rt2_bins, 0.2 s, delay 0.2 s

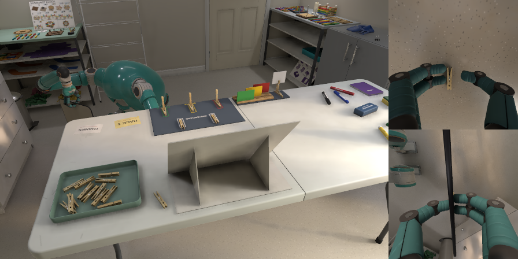R 460 -105 641, -1 0 -100, 100 7 -1, 1, tips 0 -11 129, 12 7 130, -12 7 131. L 421 304 65, 1 -1 -100, -91 41 -1, 25, tips 0 22 129, 12 -20 130, -12 -20 131. Base. Camera 1310 1354 1451, -70 -44 -57, -52 86 -3

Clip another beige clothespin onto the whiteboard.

0 128 128 128 128 128 128 255 128 128 128 128 128 128 128 128 128 130 130 120 129 127 130 204 128 128 128 128 128 128 128 128 128 128 128 128
